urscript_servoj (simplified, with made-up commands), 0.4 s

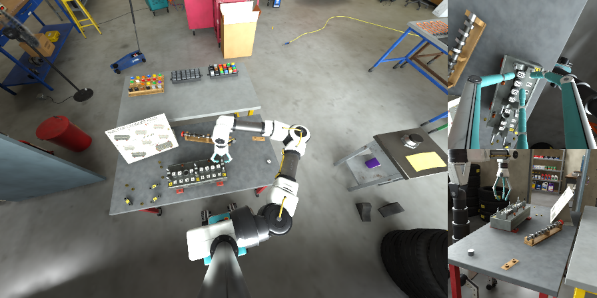R joints 92 42 -89 112 -89 91 84, 425 -92 244, 1 0 -100, -97 24 0, 41, tips 0 -27 199, 24 14 199, -24 13 199. Torso joints 429. Base. Camera 46 -21 1135, 45 -10 -89, -23 -97 0
servoj([1.6104, 0.7329, -1.5596, 1.9547, -1.5455, 1.5873, 1.4607])
rq_move(195)
set_thumb([0.000, -0.027, 0.199])
set_index([0.024, 0.014, 0.199])
set_middle([-0.024, 0.013, 0.199])
set_torso([0.429])
set_base([0.000, 0.000, 0.0000])

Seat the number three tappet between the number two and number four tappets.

servoj([1.5601, 1.0749, -1.6039, 2.0216, -1.6080, 1.5312, 0.9677])
rq_move(194)
set_index([0.024, 0.013, 0.200])
set_base([0.000, 0.000, -0.0001])
